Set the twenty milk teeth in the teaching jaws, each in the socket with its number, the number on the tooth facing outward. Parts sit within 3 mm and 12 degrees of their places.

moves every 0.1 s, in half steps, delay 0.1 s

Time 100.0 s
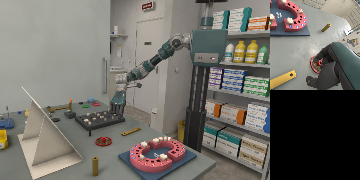C512 R484587483500600500476500403023t515520624i515574626m506544574r490540566l478539560e522531581

R417510611500562500500
R417510611501558501500
R419510609503556500500
R420512608501554499500
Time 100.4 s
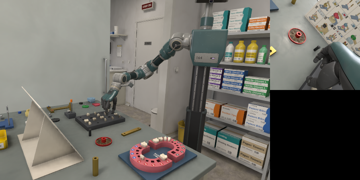C512 R465589509500600500434500425023t515520624i515574626m506544574r490540566l478539560e531532590

R431516596500542500500
R447518575501526501500
R470522544503514500500
R488526517
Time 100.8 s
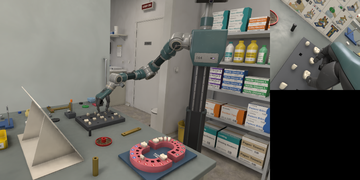C512 R455593523500600500422500437023t515520624i515574626m506544574r490540566l478539560e534533592

R500522500
hold
hold
hold
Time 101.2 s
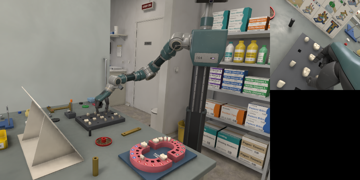C512 R455595522500600501422501437023t515520624i515574626m506544574r490540566l478539560e535534592

R503514500
R503530503
R503536503
R504532502
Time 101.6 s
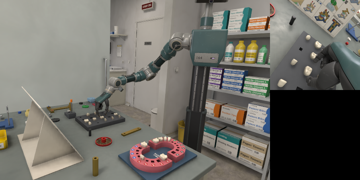C512 R455600523500600501422501437023t515520624i515574626m506544574r490540566l478539560e535535590

R503524500501500501500
R503516500
R503506500
hold
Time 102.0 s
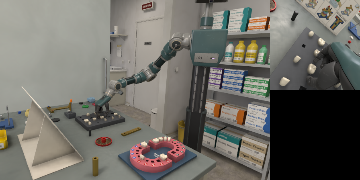C512 R455604523500600501422501437023t515520624i515574626m506544574r490540566l478539560e536536589

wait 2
Rt500505500i500492499
R501500499t500511500i501487499
Rt500511500i501488500
Rt500509500i500495500
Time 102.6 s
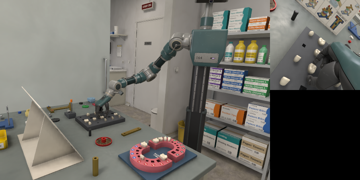C512 R455604523500600501422501437013t515527624i515565625m506544574r490540566l478539560e536536589

Rt500500499i500499499
R503500500t501504499i501494498m500500498r500500498l501501499
Rt501506498i501491497m500500497r500500497l501500497
hold
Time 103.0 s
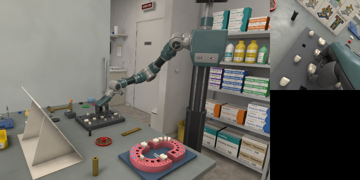C512 R455604523500600501422501437011t515527624i516564625m506544573r490540565l479539558e536536589

R504492499t501509498i501492498m500500497r500500497l501500497
R504478499m500500497r500500497l501500497
R503456500m500500497
R503434500m500500497r500500497l500500498
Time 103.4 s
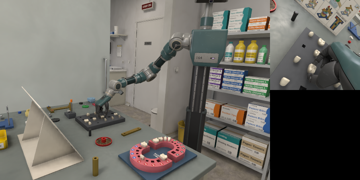C512 R455601523500600501422501437011t515528624i516564625m506544570r490540562l479539555e535535590

R520436478500494500500m500500497r500500497l500500498
R549456435500484500500
R571478400501474499500m500500497r500501498l500501498
R580490384500466500500
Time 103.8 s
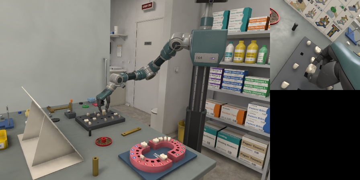C512 R463590512500600501429501430011t515528624i516564625m506544566r491540558l479539553e534534590

R580496381500460500500m500500497r499501498
R580498384500458500500
R578494385499458499500m500501498r499501499l500501499
R581494385499458499500
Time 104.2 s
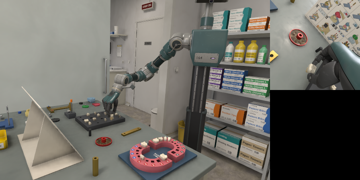C512 R479590487500600501452501412011t515528624i516564625m506544563r490541557l479540552e528536581

R581492385497458500500e475516427
R580492384497460500500r500502499l500501500
R580492384499460499500
R578490385500458500500
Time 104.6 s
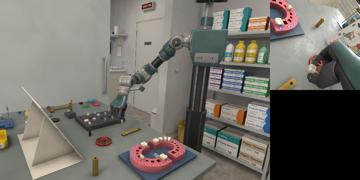C512 R495588462500600501480501402011t515528624i516564625m506545562r490543556l478542551e523539564

R580490386497458500500
R580488386497460500500
R580488386499460499500
R578486385499458499500e515504379
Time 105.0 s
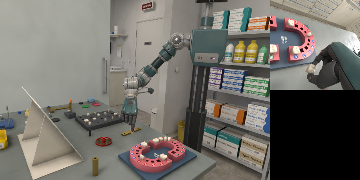C512 R511586438500600500510500400011t515528624i516564625m506545562r490543556l478542551e521541542

R578486385499458499500
R578486388499460501500
R571490400499466501500
R558496418497476500500
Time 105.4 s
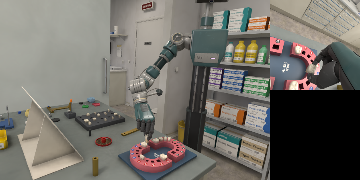C512 R525584416500600500535500406011t515528624i516564625m506545562r490543556l478542551e527539516

R538504447499486499500
R518516478
R506518497
hold
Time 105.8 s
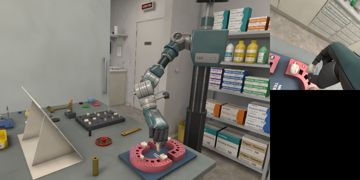C512 R531587407501600500544500410011t515528624i516564625m506545562r490543556l478542551e530538508

R503502503499500501500
hold
hold
R506508497501500501500
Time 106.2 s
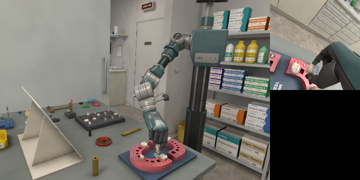C512 R531588407500600499544499410011t515528624i516564625m506545562r490543556l478542551e530538509

R507520496
R510530496501500501500
R507534499501502501500
R504536502
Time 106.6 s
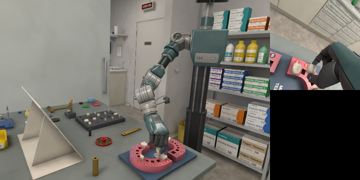C512 R532592406500600500544501410011t515528624i516564625m506545562r490543556l478542551e532538507

R501532501
R503526503
R501520501
R503514503
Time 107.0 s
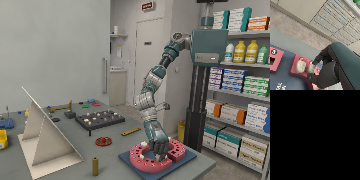C512 R532599406499600501543501410011t515528624i516564625m506545562r490543556l478542551e534539506

R501508501
hold
R503498500
hold
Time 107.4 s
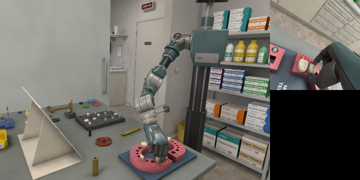C512 R532601406499600501543501410011t515528624i516564625m506545562r490543556l478542551e534539506

hold
Rt501504499i501496499
R504496502t500501500i500499500
Rt500499500i500501500
Rt500498500i500502500
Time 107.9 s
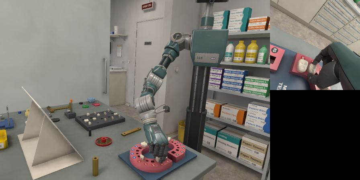C512 R532600406499600501543501410013t515527624i516565625m506545562r490543556l478542551e534539506

R501496501t500498500i500502500
R501492501t500497500i500503500
R503478503t500497500i500505500m500499504r500498503l501498502
R501462507t500497500m500498507r500497504l500499503
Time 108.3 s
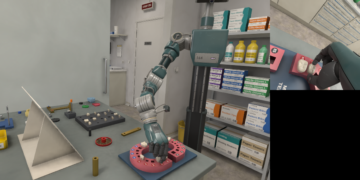C512 R532599406499600501543501410016t515525624i516567625m506545563r490543556l478542551e534539506

R482444528m500499508r500498506l501498506
R460434554501502501500i499501500m500499507l500500504
R437442582500512500500m500500505r500500502l500500502
R422458601500524500500m500500502r500500502l500500502
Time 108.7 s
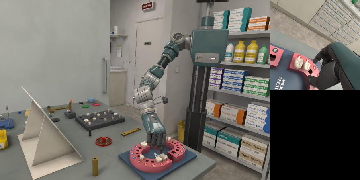C512 R525587416499600501540501408019t515522624i515571625m506543572r490541562l478540556e526539517

R415472611501532499500m500501502r500500502
R416478612501536499500
R416482609500538500500r500500502l501500501
R415486608500538500500r500500502
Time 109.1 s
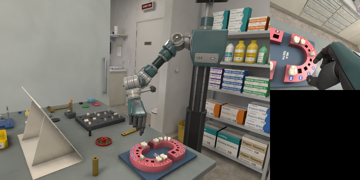C512 R509582436500600501519501402020t515522624i515571625m506544574r490541564l478540558e518538542

R413488609500538500500l500500501
R415490611500540500500l500499501e493478600
R415494611500542500500e500478593
R415496611500542500500e506478585
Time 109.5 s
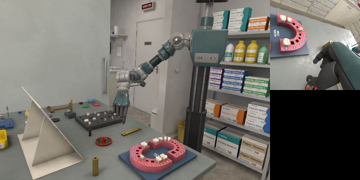C512 R488580462500600500486500401020t515522624i515571625m506544574r490540566l478539559e516533563

R413498609500542500500
R413500609500542500500
R412504611503542500500
R412506611503542500500
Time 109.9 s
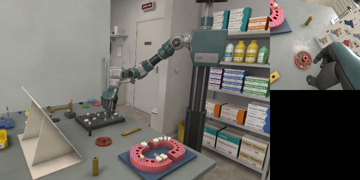C512 R469580485500600500457500410020t515522624i515571625m506544574r490540566l478539559e519529578

R412510608500542500500
R413514609499540501500
R413516609501540501500
R413520609501536501500
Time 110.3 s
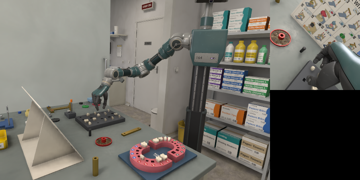C512 R450583508500600500433500426020t515522624i515571625m506544574r490540566l478539559e523529586

R413526606500528500500
R416532601500520500500
R432536583501512501500
R452538559
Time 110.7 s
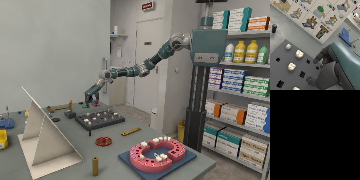C512 R435588527501600500422500437020t515522624i515571625m506544574r490540566l478539559e521527586

R476536530
R494530508
R504516499
R504504499
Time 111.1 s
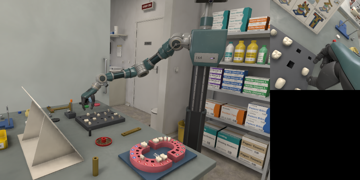C512 R430595533500600500422500438020t515522624i515571625m506544574r490540566l478539559e520528583

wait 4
R504498499
hold
hold
hold
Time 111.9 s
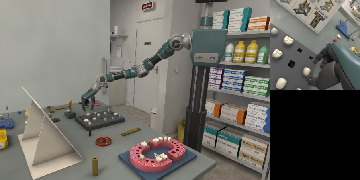C512 R430596533500600500422500438020t515522624i515571625m506544574r490540566l478539559e521528583

R503514500
R501528501501498499500
R501536501
R501530501
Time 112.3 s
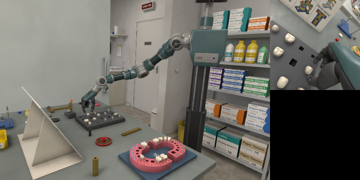C512 R430601533501600501422501437020t515522624i515571625m506544574r490540566l478539559e520529580

R504524502
R503514500
hold
hold
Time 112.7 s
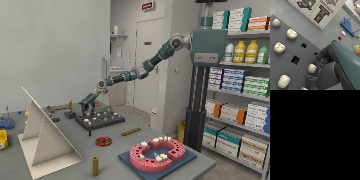C512 R430604533501600501422501437020t515522624i515571625m506544574r490540566l478539559e520531578

hold
Rt500503500i500497500
R506500500t500508500i500492500
Rt500512500i501488500
Rt500505500i500495500
Rt501506498i501494498m500500499r500500499l501500499
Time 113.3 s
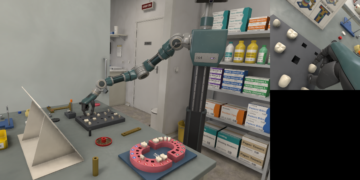C512 R430604533501600501422501437009t515530625i515563626m506544574r490540566l478539559e520531578

Rt501508497i501492497m500500497r500500497l501500497
R504498499
R504484499m500500497r500500497
R504466499m500500497r500500497l501501497
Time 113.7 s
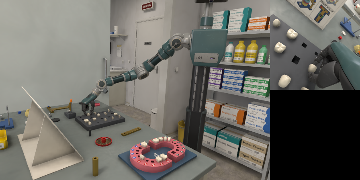C512 R430604533501600501422501437007t515531624i515562625m506544572r490540563l479539557e520530579

R504440499501500501500m500500497
R512426492501498501500m500500497r500500497
R541442453500486500500m500500497r500501497l500500498
R573472412500474500500
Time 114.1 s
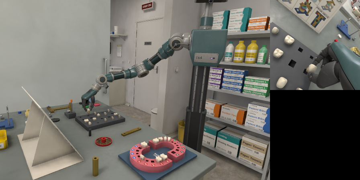C512 R431592532500600502423501436007t515531624i515562625m507544568r490540560l479540554e521527585

R590492388500470500500m500500497r500501497l500500498
R593496385500472500500
R591496384499474499500m500500497r500501498l500501499
R591498387499474499500
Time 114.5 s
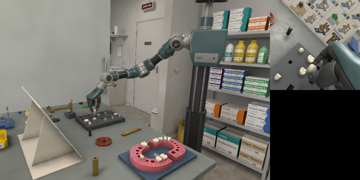C512 R449590509500600502438501422007t515531624i515562625m507544565r490541557l479540552e522530582

R591498387500474500500
R591496387500476500500m500501499r499501499l500501499
R591492387497476500500
R590492388497476500500
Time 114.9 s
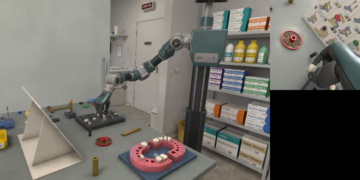C512 R467590485500600502453501412007t515531624i515562625m507545563r490542556l478541551e522535573

R590492388499478499500
R590492388500478500500
R591492387500478500500e510530417
R590490388497478500500e514528410
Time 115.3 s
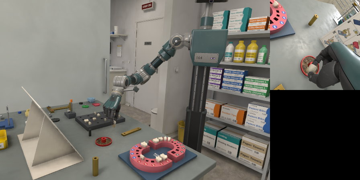C512 R487589458500600501470501405007t515531624i515562625m507545563r490542556l478542551e522541557

R590488388497478500500
R590488388499478499500
R590488388500478500500
R590488388500478500500
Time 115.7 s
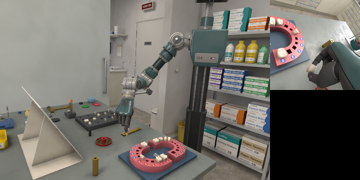C512 R506586433500600501486501401007t515531624i515562625m507545563r490542556l478542551e526544537

R590488388497480500500
R585488392497480500500
R575492407497484500500
R559498428500488500500
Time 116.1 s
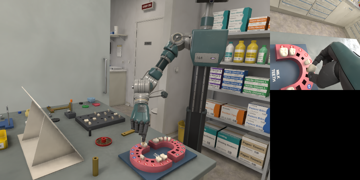C512 R521585413500600500499500400007t515531624i515562625m507545563r490542556l478542551e532543516

R534512463500494500500
R513520488
R503516503
hold
